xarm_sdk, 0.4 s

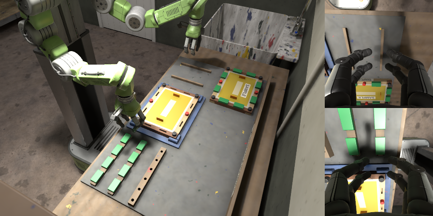R 416 -236 85, 0 3 -100, -100 0 0, 38, tips 18 -27 146, 18 27 146, -18 27 146, -18 -27 146. L 460 314 130, 0 0 -100, 0 100 0, 30, tips 18 23 146, 18 -23 146, -18 -23 147, -18 23 147. Base. Camera 800 -720 813, -31 62 -72, 89 45 0
right.set_servo_cartesian([416.3, -236.1, 85.4, 179.9, 1.6, -90.1])
right.set_gripper_position(256)
right.move_thumb(18.0, -27.0, 146.1)
right.move_index(18.4, 26.9, 146.3)
right.move_middle(-18.4, 26.6, 146.2)
right.move_ring(-18.4, -26.6, 146.2)
left.set_servo_cartesian([459.5, 313.7, 130.5, 179.8, 0.1, 179.8])
left.set_gripper_position(200)
left.move_thumb(18.2, 23.2, 146.4)
left.move_index(18.4, -22.5, 146.5)
left.move_middle(-18.4, -22.6, 146.5)
left.move_ring(-18.4, 22.7, 146.6)
base.move(0.0, 0.0, 0.0)

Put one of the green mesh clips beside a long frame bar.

right.set_servo_cartesian([412.9, -272.5, 58.2, 180.1, 0.0, -90.1])
right.set_gripper_position(253)
right.move_thumb(18.0, -26.4, 145.9)
right.move_index(18.4, 26.7, 146.2)
right.move_middle(-18.4, 26.7, 146.2)
right.move_ring(-18.4, -26.7, 146.1)
left.set_servo_cartesian([459.7, 313.7, 130.2, 179.8, 0.0, 179.8])
left.set_gripper_position(203)
left.move_thumb(18.2, 23.9, 146.7)
left.move_index(18.4, -23.1, 146.1)
left.move_middle(-18.4, -22.2, 146.6)
left.move_ring(-18.4, 22.3, 146.6)
base.move(-0.2, 0.0, 0.0)
